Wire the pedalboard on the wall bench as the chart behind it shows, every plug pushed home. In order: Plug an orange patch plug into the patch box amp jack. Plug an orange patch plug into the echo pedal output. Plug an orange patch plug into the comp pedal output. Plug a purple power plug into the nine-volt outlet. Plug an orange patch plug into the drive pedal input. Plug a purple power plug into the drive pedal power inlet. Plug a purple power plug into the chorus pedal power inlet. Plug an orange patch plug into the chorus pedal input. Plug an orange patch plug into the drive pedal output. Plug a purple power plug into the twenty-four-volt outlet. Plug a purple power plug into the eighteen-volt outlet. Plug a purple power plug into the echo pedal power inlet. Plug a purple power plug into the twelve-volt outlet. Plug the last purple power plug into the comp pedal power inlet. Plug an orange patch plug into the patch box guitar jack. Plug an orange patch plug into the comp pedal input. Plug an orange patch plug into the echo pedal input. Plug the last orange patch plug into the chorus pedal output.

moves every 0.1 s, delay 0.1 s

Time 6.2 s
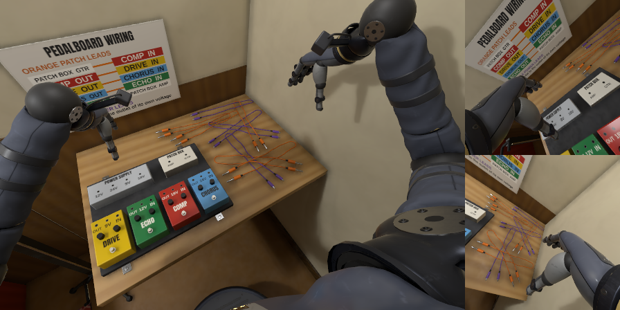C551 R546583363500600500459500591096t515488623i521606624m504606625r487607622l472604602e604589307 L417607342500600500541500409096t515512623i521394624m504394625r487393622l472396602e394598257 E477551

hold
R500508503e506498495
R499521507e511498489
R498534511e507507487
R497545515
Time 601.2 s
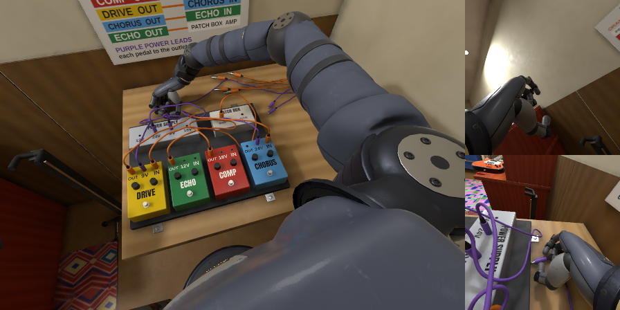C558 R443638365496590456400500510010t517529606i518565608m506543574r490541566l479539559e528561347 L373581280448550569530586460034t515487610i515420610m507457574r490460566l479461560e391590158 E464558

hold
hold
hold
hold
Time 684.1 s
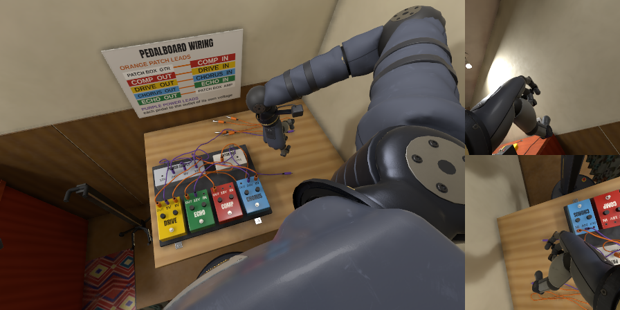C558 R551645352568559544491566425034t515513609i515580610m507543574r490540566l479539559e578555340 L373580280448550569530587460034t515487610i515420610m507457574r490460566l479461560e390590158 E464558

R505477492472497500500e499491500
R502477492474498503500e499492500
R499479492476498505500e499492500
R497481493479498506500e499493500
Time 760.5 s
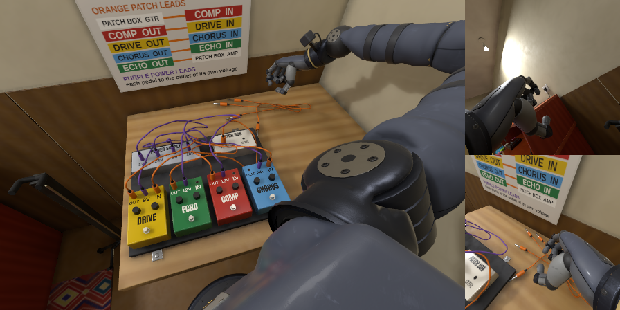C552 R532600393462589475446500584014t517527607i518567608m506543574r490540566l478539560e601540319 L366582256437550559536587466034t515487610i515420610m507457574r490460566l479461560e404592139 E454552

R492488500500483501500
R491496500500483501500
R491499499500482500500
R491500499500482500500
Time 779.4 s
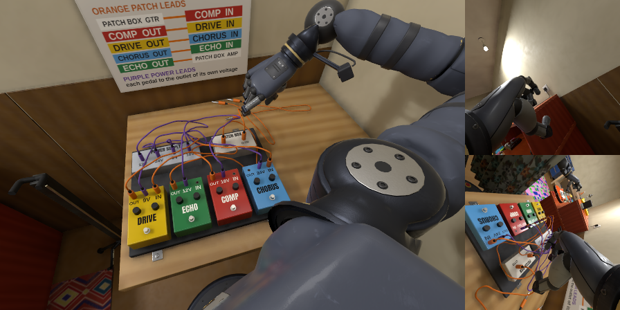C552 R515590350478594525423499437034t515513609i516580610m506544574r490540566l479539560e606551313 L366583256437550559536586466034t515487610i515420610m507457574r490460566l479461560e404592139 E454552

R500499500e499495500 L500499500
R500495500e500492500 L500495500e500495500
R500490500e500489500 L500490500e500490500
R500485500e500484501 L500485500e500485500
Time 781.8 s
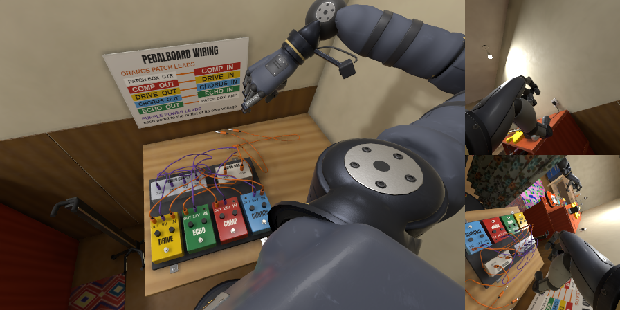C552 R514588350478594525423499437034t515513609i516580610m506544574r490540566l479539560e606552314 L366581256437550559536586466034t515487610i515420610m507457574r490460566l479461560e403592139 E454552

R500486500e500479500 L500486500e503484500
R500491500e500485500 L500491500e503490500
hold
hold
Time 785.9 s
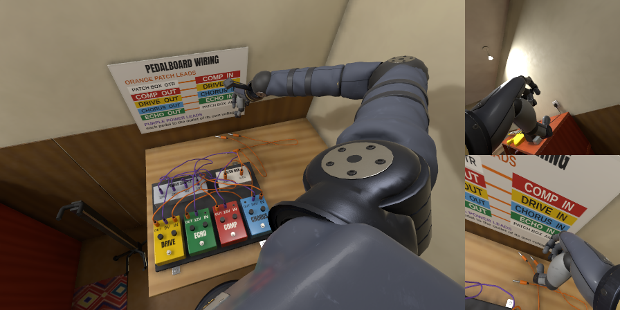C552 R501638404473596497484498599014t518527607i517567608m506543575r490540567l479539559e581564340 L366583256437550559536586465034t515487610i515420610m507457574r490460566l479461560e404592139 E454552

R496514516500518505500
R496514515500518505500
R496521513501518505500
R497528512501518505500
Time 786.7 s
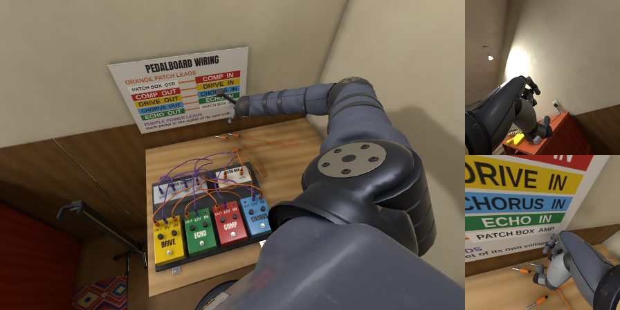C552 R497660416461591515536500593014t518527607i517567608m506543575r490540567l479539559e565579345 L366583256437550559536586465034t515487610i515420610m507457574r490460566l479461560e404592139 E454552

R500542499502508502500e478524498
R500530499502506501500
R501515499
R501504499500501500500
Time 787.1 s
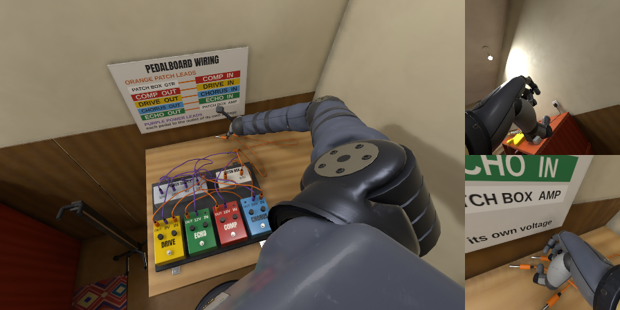C552 R497678416460589522548500588014t518527607i517567608m506543575r490540567l479539559e556590344 L366583256437550559537586465034t515487610i515420610m507457574r490460566l479461560e404592139 E454552

hold
hold
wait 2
R499499501
hold
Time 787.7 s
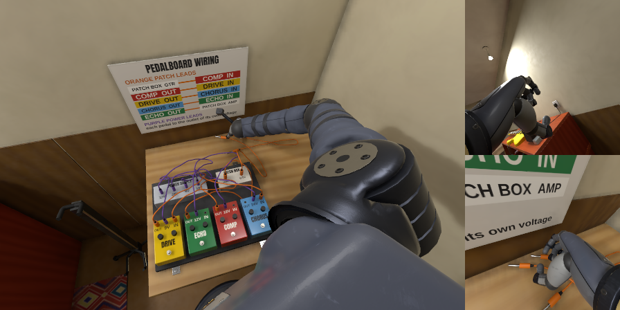C552 R497679416461589522549500587014t518527607i517567608m506543575r490540567l479539559e556591344 L366583256437550559536586465034t515487610i515420610m507457574r490460566l479461560e404592139 E454552

hold
hold
R500487500500499500500t499492500i499508499
R500473500499497499500t497487505i497516507
R500461500499495498500t497483513i497522517
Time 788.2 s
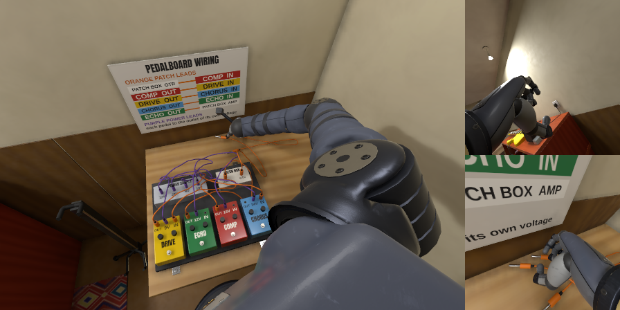C552 R497675417461589522548500588020t517523607i517571608m506543575r490540567l479539559e559588344 L366583256437550559536586465034t515487610i515420610m507457574r490460566l479461560e404592138 E454552

R500454500498494498500t498478516i498526516
R499452499498491498500t501474511i501521508
R498456497497488497500t503480504
R497467496497486496500t500490500i502509498
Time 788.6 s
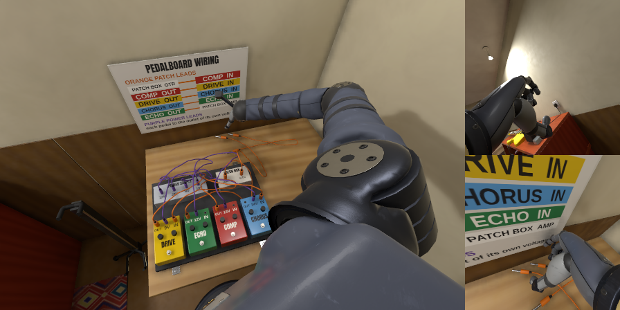C552 R497659416462591516540500592057t515499624i514598626m506543575r490540567l479539559e565579345 L366583256437550559536587466034t515487610i515420610m507457574r490460566l479461560e404592139 E454552

R495478495497484495500t499497499i502509497
R494490494497483495500i502509497
R494497494498483495500i502508498
R494499494498483495500t500499500e499493502
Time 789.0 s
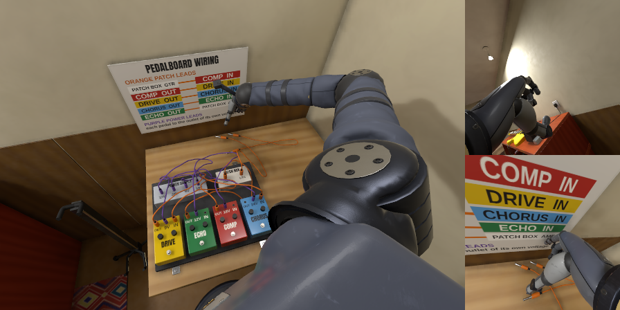C552 R496648413466594504519503598070t515489623i514604624m506543575r490540567l479539559e569573345 L366583256437550559536587466034t515487610i515420610m507457574r490460566l479461560e404592139 E454552

R494500493498483494500
R494502493499483494500i502503499
R494508492499484494500i501501500
R495520493499485495500i500498501
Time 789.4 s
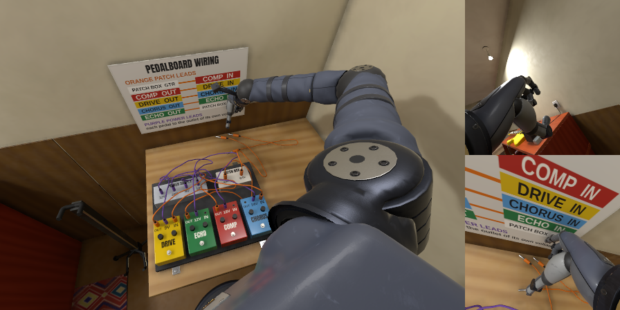C552 R494649409475597494494504600074t515488623i516609623m506543575r490540567l479539559e569571345 L366583256437550559536587466034t515487610i515420610m507457574r490460566l479461560e404592139 E454552

R496532494499486495500i499497501
R498542496500490496500i499497501
R499546498500494498500
R500539499500496499500
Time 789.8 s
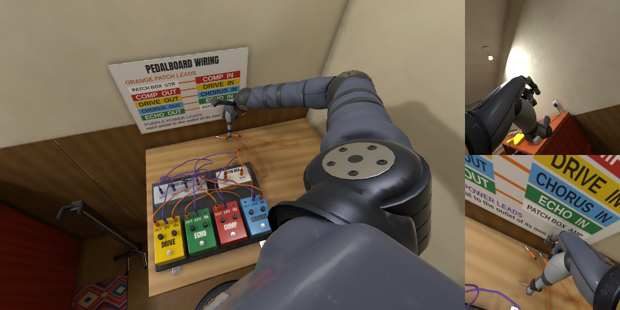C552 R492662407484598489475507597072t515488623i516606624m506543575r490540567l479539559e564576346 L366583256437550559536586466034t515487610i515420610m507457574r490460566l479461560e404592139 E454552

R500527500
R500514500
hold
hold
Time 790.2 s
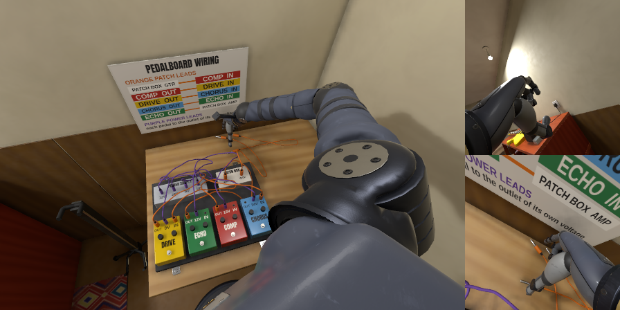C552 R492674406485598488471507595072t515488623i516606624m506543575r490540567l479539559e559582346 L366583256437550559536586465034t515487610i515420610m507457574r490460566l479461560e404592139 E454552

hold
R499505502
R499510503
R499515504e488506502
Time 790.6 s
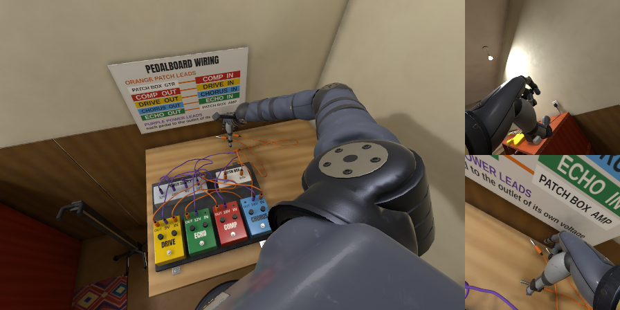C552 R492675407485598488471507596072t515488623i516606624m506543575r490540567l479539559e558583346 L366583256437550559536587466034t515487610i515420610m507457574r490460566l479461560e404592139 E454552

R499519505
R498520505
R500520502
R501516497
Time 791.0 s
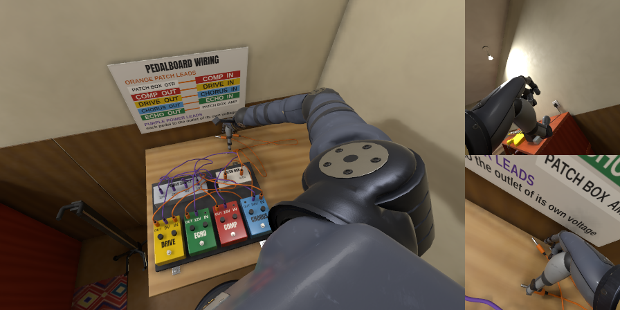C552 R492684409485598488471507596072t515488623i516606624m506543575r490540567l479539559e552588346 L366583256437550559536586465034t515487610i515420610m507457574r490460566l479461560e404592139 E454552

R503512492
R503507490
R503502491
R502500494
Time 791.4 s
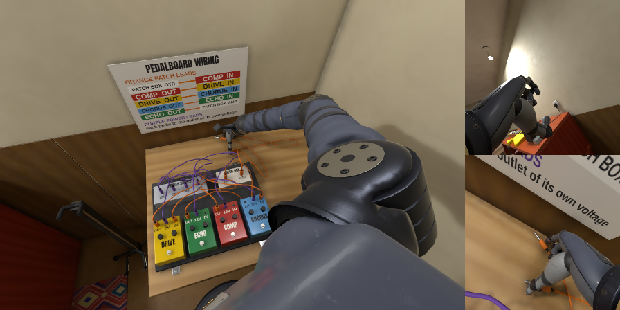C552 R492688406485598488471507596072t515488623i516606624m506543575r490540567l479539559e552589345 L366583256437550559536586465034t515487610i515420610m507457574r490460566l479461560e404592139 E454552

hold
L500500500
hold
hold
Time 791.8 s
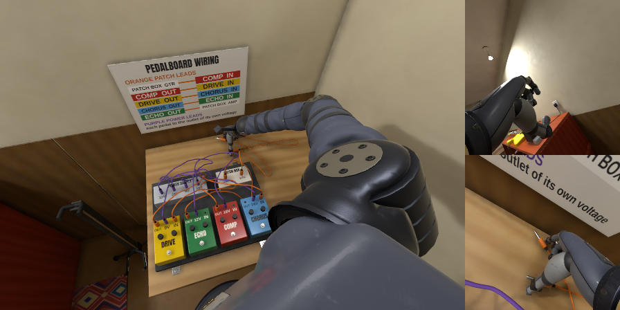C552 R493688405485598488471507596072t515488623i516606624m506543575r490540567l479539559e554589345 L366583256437550559536586466034t515487610i515420610m507457574r490460566l479461560e404592139 E454552

R500487501500499500500t500504501i500491502
R499474502t500512502i500483500
R499469503t500511501i500484497
R499473502t500512499i500488491
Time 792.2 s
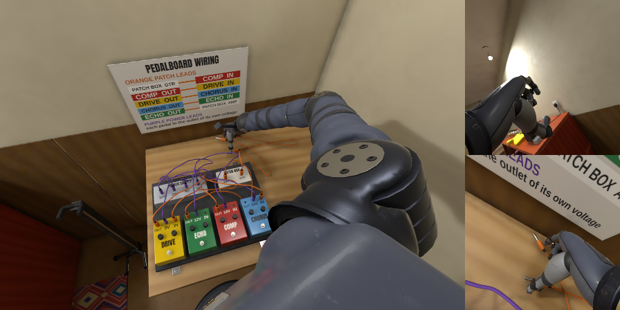C552 R493681405485598489471507595058t515495625i516592625m506543575r490540567l479539559e558584346 L366583256437550559536586465034t515487610i515420610m507457574r490460566l479461560e404592139 E454552

R500483501t499509494i500488483
Rt500511488i501489486
R500500500t500512484i501490492
Rt501511487i501490498
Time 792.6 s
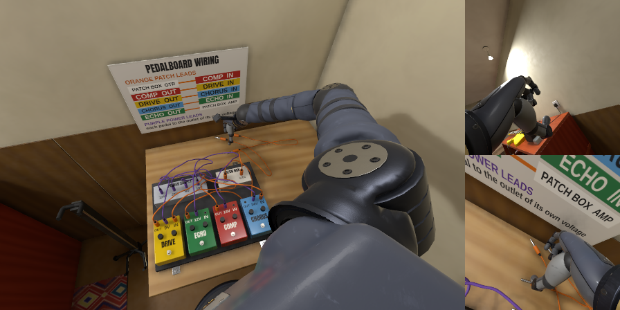C552 R493675406485598489471507595038t515508619i516578609m506543575r490540567l479539559e559582346 L366583256437550559536587466034t515487610i515420610m507457574r490460566l479461560e404592139 E454552

Rt501512493i500495500
Rt501510497i500495500
Rt500504499i500497500
hold
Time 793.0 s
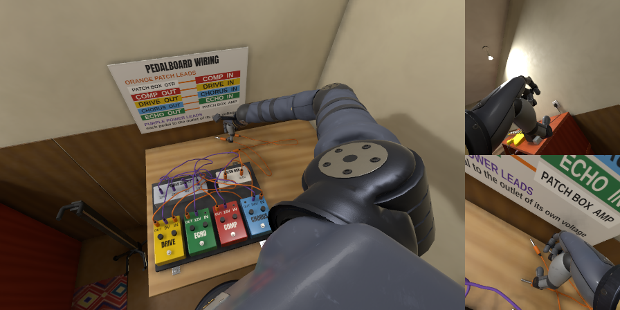C552 R493675406485598488471507595020t517522607i517570608m506543575r490540567l479539559e559582346 L366583256437550559536586466034t515487610i515420610m507457574r490460566l479461560e404592139 E454552

Rt500499500
Rt501503500
R500501501501502500500
R499503503502508502500t500501499i500498499m500500499r500500499
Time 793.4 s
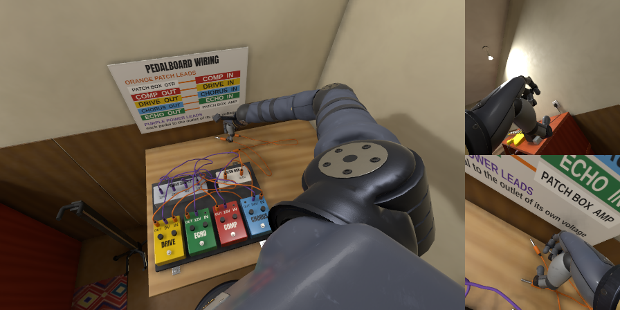C552 R493675406485598488471507595017t517524606i517567608m506543575r490540567l479539559e559582346 L366583256437550559536586465034t515487610i515420610m507457574r490460566l479461560e404592139 E454552

R499506505502514505500t500499500i500500501
R500507506502517506500t500501500i500498500
R500508506502518505500t500504499i500496499m500500498r500500498l500500498
R499507506503517505500t500502500i500501500m500500501r500500501l500500501e494511497
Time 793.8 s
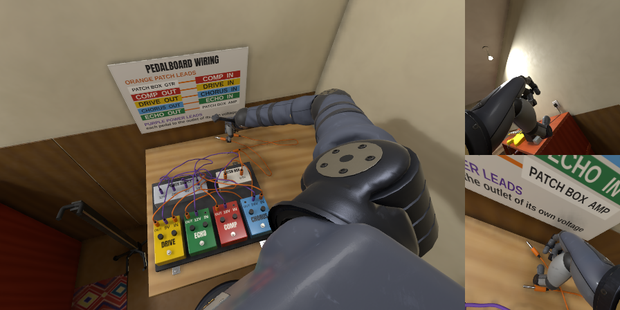C552 R492678408477597495491503600014t517526606i517566608m506543574r490540566l479539559e558588344 L366583256437550559536586465034t515487610i515420610m507457574r490460566l479461560e404592139 E454552

R499507506503517506500i500502500m500500501r500500501l500500501
R499507506502517506500r500500501
R499508505502517505500
R499508505503517505500
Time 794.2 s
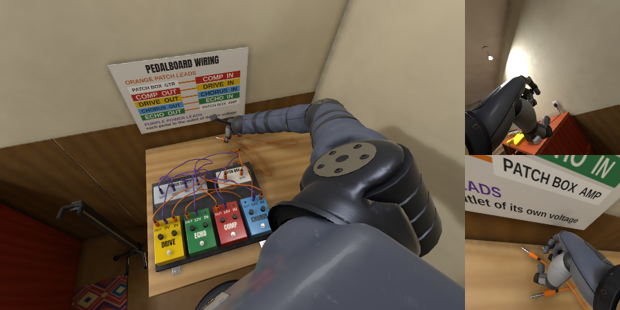C552 R491681411469595505517500599013t517527606i517567608m506543574r490540566l479539560e555593343 L366583256437550559536586465034t515487610i515420610m507457574r490460566l479461560e404592139 E454552

R499508506503518505500
R499507506502518506500
R498507505502517506500
R498508505502517505500
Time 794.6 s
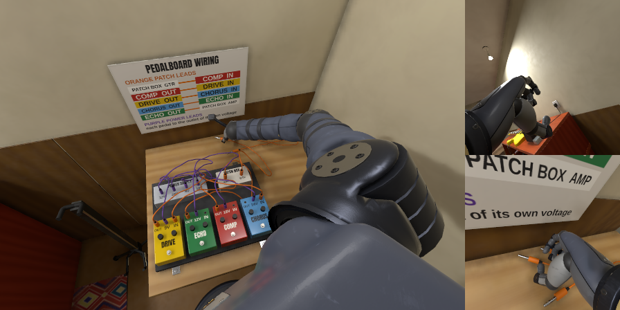C552 R490684414464592516539499592013t517527606i517567608m506543574r490540566l479539560e552598341 L366583256437550559536586465034t515487610i515420610m507457574r490460566l479461560e404592139 E454552

R497510505502515504500
R495514504502508502500
R494517502
R494513501
